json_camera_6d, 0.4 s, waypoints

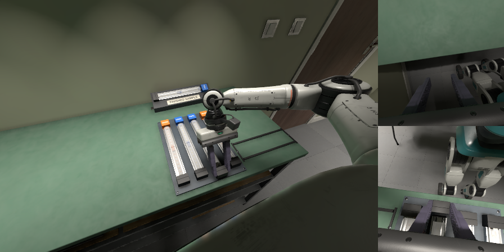R 116 160 489, 16 94 29, -95 23 -23, 43. L -445 289 201, 0 69 72, 94 -24 23, 53. Base. Head -24 46. Camera 498, 0 -70 -72
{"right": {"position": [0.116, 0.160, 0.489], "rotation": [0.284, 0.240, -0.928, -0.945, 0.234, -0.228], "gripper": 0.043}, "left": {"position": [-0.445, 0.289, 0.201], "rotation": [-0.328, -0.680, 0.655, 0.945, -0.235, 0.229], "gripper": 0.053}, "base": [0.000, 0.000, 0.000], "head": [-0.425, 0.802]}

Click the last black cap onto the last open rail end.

{"right": {"position": [0.112, 0.150, 0.501], "rotation": [0.284, 0.247, -0.926, -0.945, 0.236, -0.226], "gripper": 0.033}, "left": {"position": [-0.446, 0.289, 0.201], "rotation": [-0.328, -0.680, 0.656, 0.945, -0.235, 0.229], "gripper": 0.053}, "base": [0.000, 0.000, 0.000], "head": [-0.424, 0.802]}
